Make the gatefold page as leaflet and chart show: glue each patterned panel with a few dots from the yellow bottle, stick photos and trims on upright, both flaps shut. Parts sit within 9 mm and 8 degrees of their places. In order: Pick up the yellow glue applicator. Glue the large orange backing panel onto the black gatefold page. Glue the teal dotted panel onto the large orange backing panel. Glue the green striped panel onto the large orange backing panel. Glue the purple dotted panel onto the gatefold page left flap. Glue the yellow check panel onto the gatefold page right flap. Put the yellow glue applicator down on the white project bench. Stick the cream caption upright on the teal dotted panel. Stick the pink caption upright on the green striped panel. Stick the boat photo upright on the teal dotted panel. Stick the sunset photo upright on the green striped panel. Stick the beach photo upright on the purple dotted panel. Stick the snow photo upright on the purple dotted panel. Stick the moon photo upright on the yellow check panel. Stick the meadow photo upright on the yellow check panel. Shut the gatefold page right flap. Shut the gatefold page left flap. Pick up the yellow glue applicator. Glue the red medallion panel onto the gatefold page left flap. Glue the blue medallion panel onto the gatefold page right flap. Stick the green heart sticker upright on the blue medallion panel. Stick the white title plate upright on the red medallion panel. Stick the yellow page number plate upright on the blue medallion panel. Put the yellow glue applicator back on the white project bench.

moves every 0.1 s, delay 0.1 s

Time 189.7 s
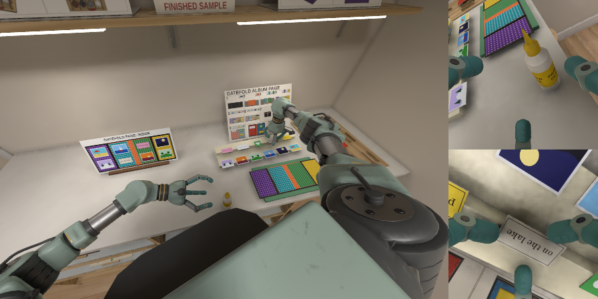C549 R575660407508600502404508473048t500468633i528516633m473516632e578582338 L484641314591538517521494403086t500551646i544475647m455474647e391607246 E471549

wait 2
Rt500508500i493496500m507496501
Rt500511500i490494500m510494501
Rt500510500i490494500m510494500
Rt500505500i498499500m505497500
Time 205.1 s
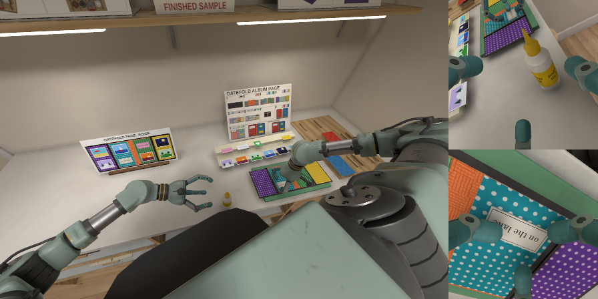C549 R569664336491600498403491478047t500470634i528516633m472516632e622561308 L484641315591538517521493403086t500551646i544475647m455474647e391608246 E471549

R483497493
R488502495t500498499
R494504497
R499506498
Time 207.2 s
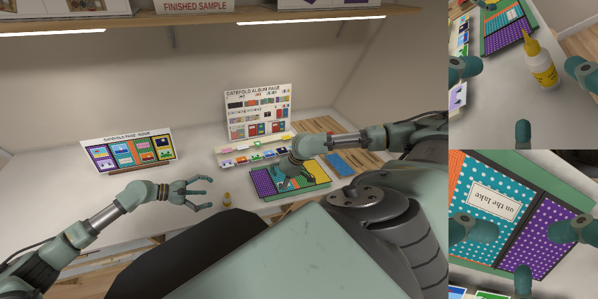C549 R565651336490599498403490478048t500468633i528516633m472516632e623556307 L484641315591538517521494403086t500551646i544475647m455474647e391608246 E471549

R460479533501499496500e473528532
R451485541501499496500e462535541
R447488544501498495500
R447490544501498495500
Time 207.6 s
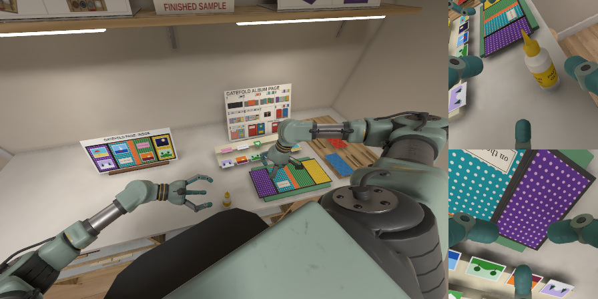C549 R548644351495600499403495476048t500468633i528516633m472516632e611567320 L484641315591538517521493403086t500551646i544475647m455474647e391607246 E471549

R447491544502498495500
R447493544502499495500
R447495543502499495500
R446496543502499495500
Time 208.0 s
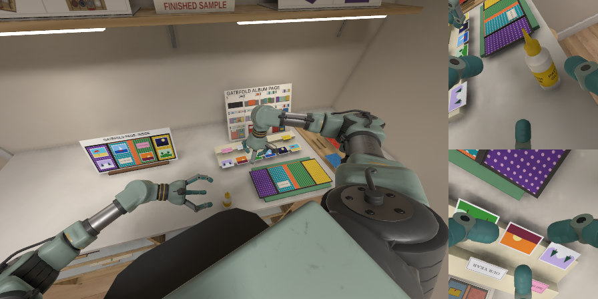C549 R529642367501600500403501474048t500468633i528516633m472516632e590575334 L484641314591538517521494403086t500551646i544475647m455474647e391607246 E471549

R447498543502498495500
R451502541502498495500
R457507536502499496500
R469513525
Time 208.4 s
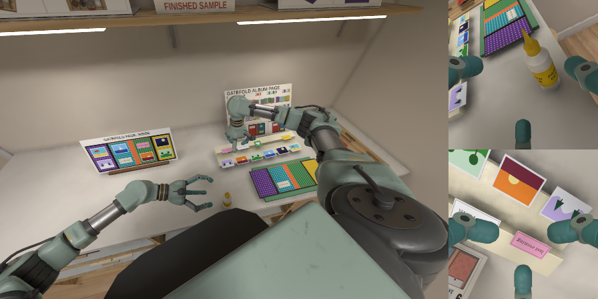C549 R513642381507600501404507472048t500468633i528516633m472516632e565577343 L484641314591538517521493403086t500551646i544475647m455474647e391607246 E471549

R482517514
R493514505
hold
hold
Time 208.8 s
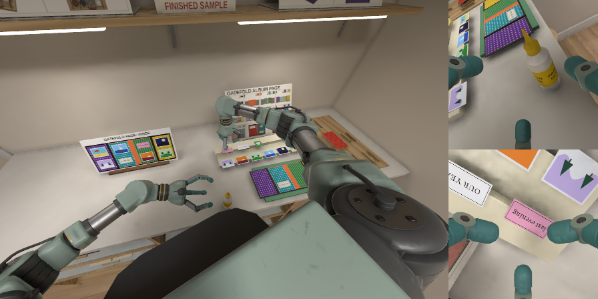C549 R506648387508600502404508473048t500468633i528516633m472516632e558580343 L484641314591538517521494403086t500551646i544475647m455474647e392607246 E471549

hold
hold
R500511499501499499500
R501523499
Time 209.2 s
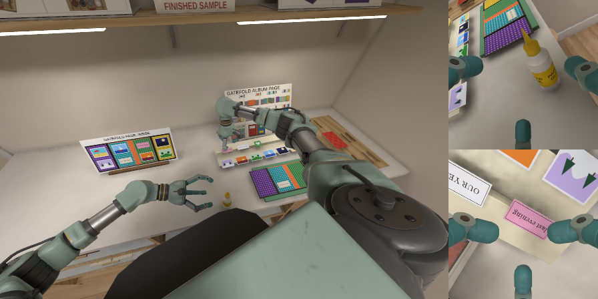C549 R506648387508600502404508473048t500468633i528516633m472516632e558581343 L484641314591538517521494403086t500551646i544475647m455474647e391607246 E471549

R501527499
R500521499
R500515499
R500513498
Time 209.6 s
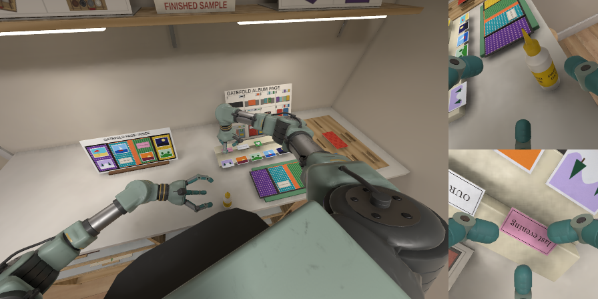C549 R507657388509600503405509472048t500468633i528516633m472516632e555586342 L484641314591538517521493403086t500551646i544475647m455474647e391607246 E471549

R500508498
hold
hold
hold
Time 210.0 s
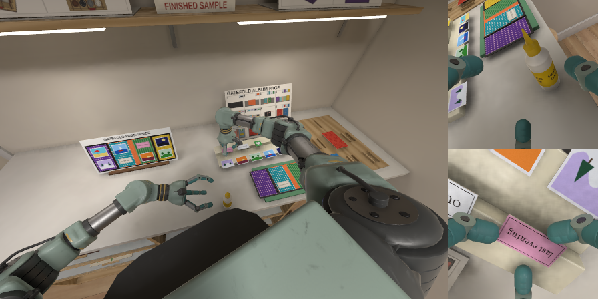C549 R507660388509600503404509472048t500468633i528516633m472516632e555587341 L484641314591538517521494403086t500551646i544475647m455474647e391607246 E471549

hold
R500500498m500500501
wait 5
Rt500508500i493496500m507496501
Rt500512500i490494500m510494501
Rt500510500i490494500
Ri500500499m505498500
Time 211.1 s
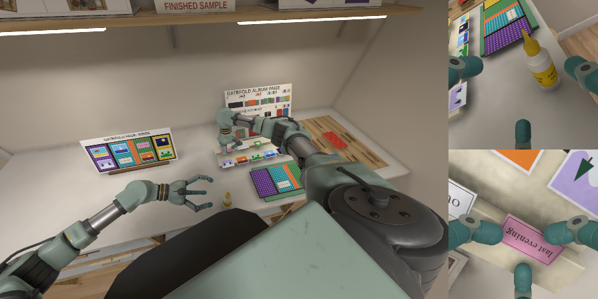C549 R506660388508600503404509472034t500476633i523513633m478512633e555587341 L484641314591538517521494403086t500551646i544475647m455474647e392607246 E471549

Rt500503500m504498500
Rt500498499i497499498m502499498
Rt500498499i496498499m502498499
Rm501499499
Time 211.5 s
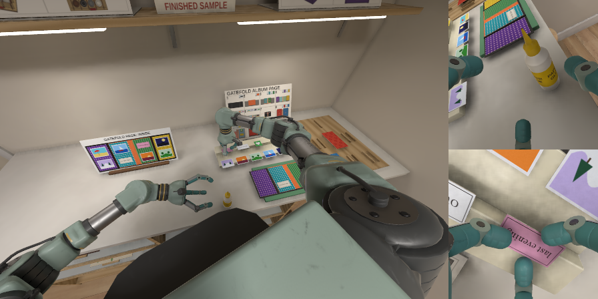C549 R506660387508600503405509472030t500478632i523512632m482511632e555587341 L484641314591538517521493403086t500551646i544475647m455474647e392607246 E471549

hold
hold
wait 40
R502496500
R502490500
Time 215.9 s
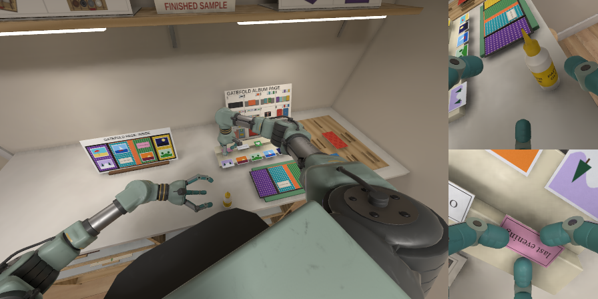C549 R506660387509600503405509472031t500477632i522512632m481511632e555587342 L484641314591538517521494403086t500551646i544475647m455474647e392607246 E471549

R501481500
R500472498
R499465498
R500462498
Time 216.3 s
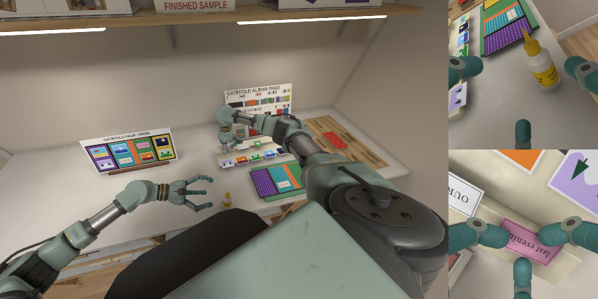C549 R507654387509600503405509472030t500477632i522511632m481510632e557583343 L484641314591538517521493403086t500551646i544475647m455474647e391607246 E471549

R500468498
R500481498
hold
hold
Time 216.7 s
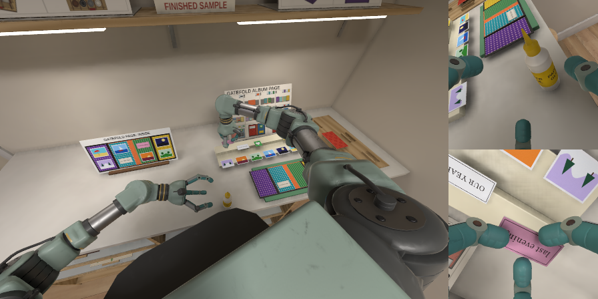C549 R507644387509600503405509472030t500477632i522511632m481510632e559579344 L484641314591538517521494403086t500551646i544475647m455474647e391607246 E471549

hold
hold
hold
hold
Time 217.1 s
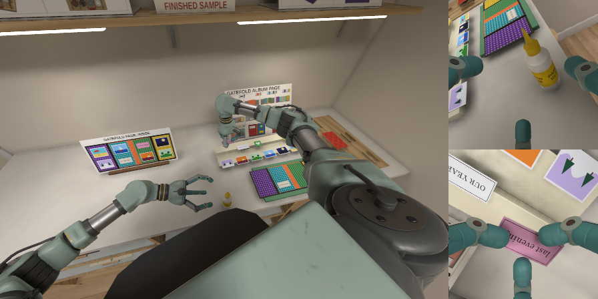C549 R507644387509600503405509472030t500477632i522511632m481510632e558579344 L484641314591538517521494403086t500551646i544475647m455474647e391607246 E471549

R500498498
hold
hold
hold
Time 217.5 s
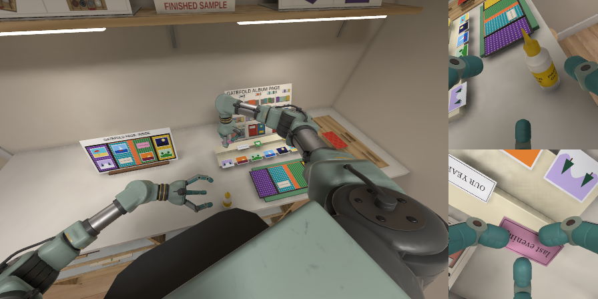C549 R507644387509600503405509472030t500477632i522511632m481510632e559579344 L484641314591538517521494403086t500551646i544475647m455474647e391607246 E471549

hold
R509489496
R520482492
R539481487500501500500
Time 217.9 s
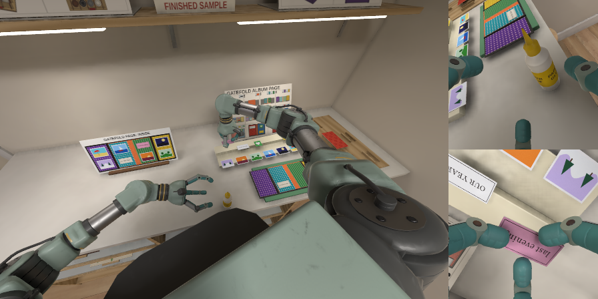C549 R510641386509600503404509472030t500477632i522511632m481510632e563577344 L484641314591538517521493403086t500551646i544475647m455474647e392607246 E471549

R555489482
R565497479500502500500
R568502479
R568505479
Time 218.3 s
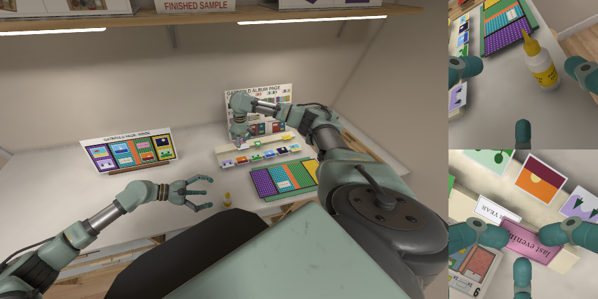C549 R528639381509600503404509473030t500477632i522511632m481510632e584574338 L484641314591538517521494403086t500551646i544475647m455474647e391607246 E471549

R568506479499501500500
R567507478499502500500
R568508478
R568510479500502499500
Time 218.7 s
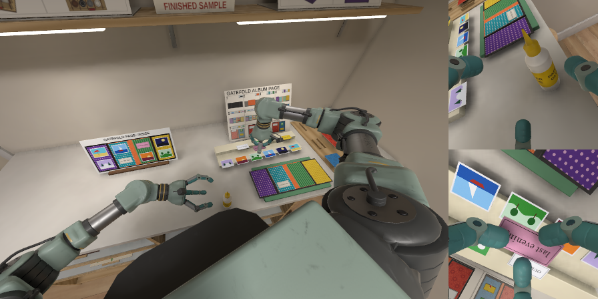C549 R553642374509600503404509475030t500477632i522511632m481510632e604570326 L484641314591538517521494403086t500551646i544475647m455474647e391607246 E471549

R568510479
R567512479
R566513479500501500500
R561515480
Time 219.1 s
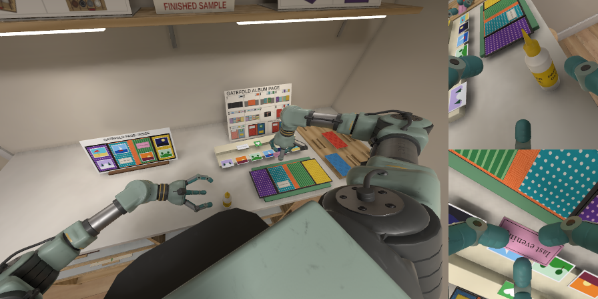C549 R577647367509600503403510476030t500477632i522511632m481510632e617562314 L484641314591538517521494403086t500551646i544475647m455474647e391607246 E471549

R555516483501501500500
R540519487
R525520491
R511514495
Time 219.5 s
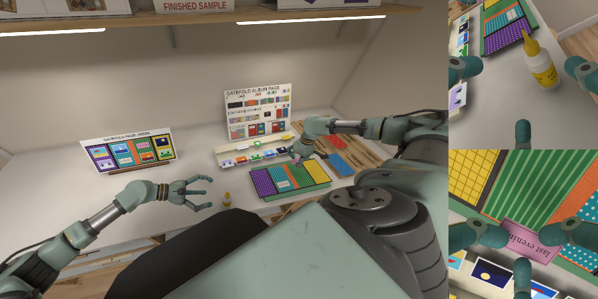C549 R596654361509600503403509477030t500477632i522511632m481510632e622557308 L483641315591538518521494403086t500551646i544475647m455474647e391607246 E471549

hold
hold
hold
hold
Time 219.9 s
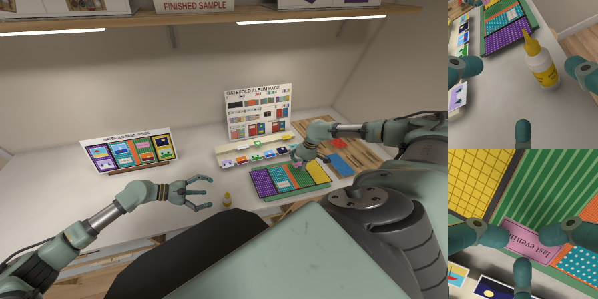C549 R598657360509600503403510477030t500477632i521511632m481510632e622558308 L484641314591538517521493403086t500551646i544475647m455474647e391607246 E471549

hold
hold
hold
hold
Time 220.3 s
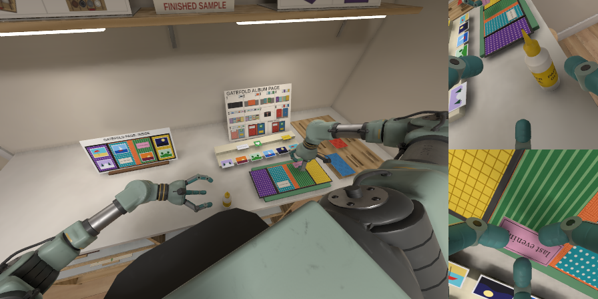C549 R598657361509600503403510477030t500477632i522511632m481510632e622558308 L484641314591538517521494403086t500551646i544475647m455474647e391607246 E471549

hold
hold
hold
R499509499500501500500
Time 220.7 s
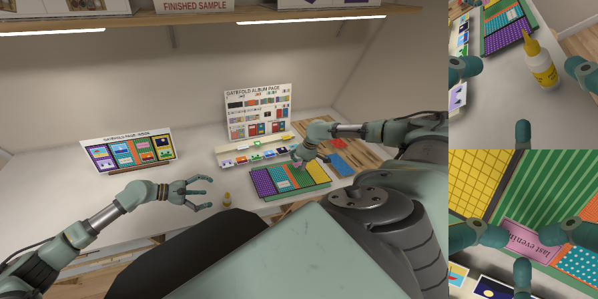C549 R598657361509600503403510477030t500477632i522511632m481510632e622558308 L484641314591538517521494403086t500551646i544475647m455474647e391607246 E471549

R498519499500502500500
R498523498
R499517499
R500512499
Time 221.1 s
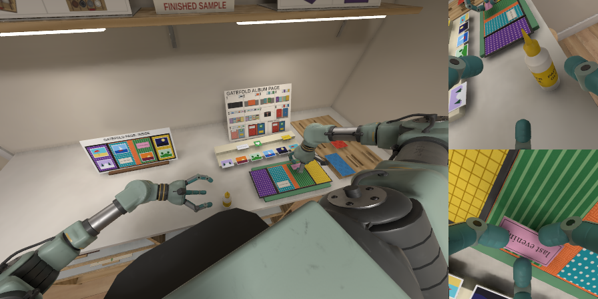C549 R597663361509600503403509479030t500477632i521511632m481510632e620562310 L484641315591538517521493403086t500551646i544475647m455474647e391607246 E471549

R500509498500500501500
R500507497497500508500
R500504498496500515500
R501502500497500513500
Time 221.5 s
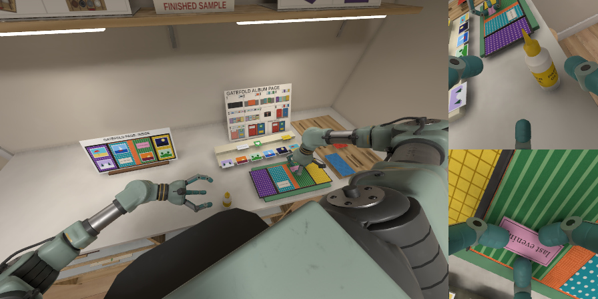C549 R597667360504600500402504479030t500477632i521511632m481510632e620563310 L484641314591538517521494403086t500551646i544475647m455474647e391607246 E471549

R500501500499500507500
hold
hold
hold
